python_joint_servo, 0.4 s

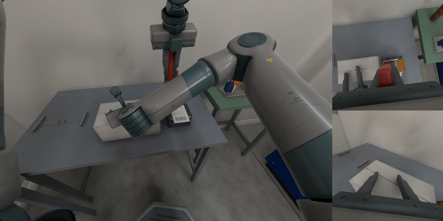R joints 103 -5 -104 122 -148 75 -76, 501 255 131, 65 56 -52, 65 -76 0, 69. L joints 131 18 -107 101 -69 81 -86, 580 44 277, 27 7 -96, 30 -95 2, 22. Torso joints 554. Base. Camera 136 10 503, 71 8 -70, 11 -99 0
right.servo_j([1.806, -0.091, -1.820, 2.126, -2.588, 1.305, -1.318])
right.gripper.move(0.069)
left.servo_j([2.295, 0.312, -1.873, 1.770, -1.196, 1.418, -1.494])
left.gripper.move(0.022)
torso.move(0.554)
base.move(0.000, 0.000, 0.000)

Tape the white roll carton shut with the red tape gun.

right.servo_j([1.803, -0.093, -1.822, 2.122, -2.580, 1.300, -1.320])
left.servo_j([2.292, 0.366, -1.903, 1.854, -1.222, 1.382, -1.472])
left.gripper.move(0.000)
